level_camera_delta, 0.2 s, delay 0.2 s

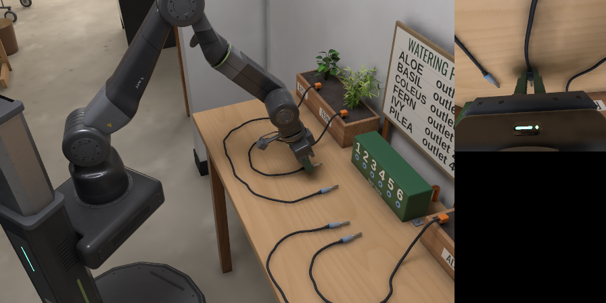R 168 882 1020, 33 94 9, -26 0 97, 12. Base. Camera 905, -4 62 78, 100 7 0

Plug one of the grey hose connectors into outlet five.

R533470450500498500494
